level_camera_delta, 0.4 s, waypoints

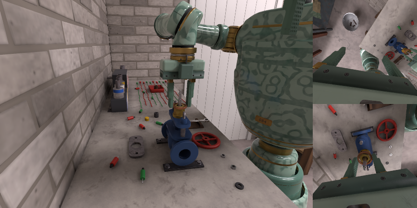R 67 161 444, -1 100 0, 99 1 15, 42. L 198 -22 174, 0 100 0, -48 0 87, 110. Base. Camera 334, 0 35 94, 100 0 0

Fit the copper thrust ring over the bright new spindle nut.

R500522499501500500489 L500500500 B500500500
